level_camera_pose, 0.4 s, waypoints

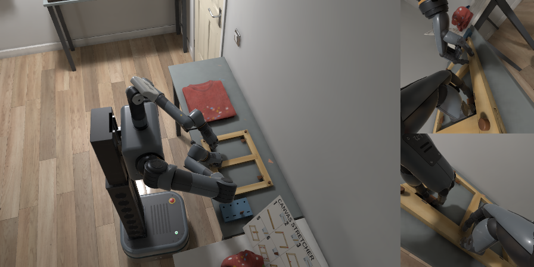R 99 1541 958, 0 100 0, 96 0 27, 4, tips 17 32 123, 25 61 125, 6 44 75, -13 40 67. L 101 1556 1095, 34 93 11, -51 8 85, 5, tips 17 -32 124, 25 -61 125, 6 -45 64, -14 -43 57. Base. Camera 1575, 1 79 61, 100 -2 0
R525885490500600500596500527004t500500500i500500500m500500500r500500500 L525889524534593511449508585005t500500500i500500500m500500500r500500500 B500500500

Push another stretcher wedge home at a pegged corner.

R525886489500600501597500526005t499498500 L523889523534593511448508585000t503489497i499510497
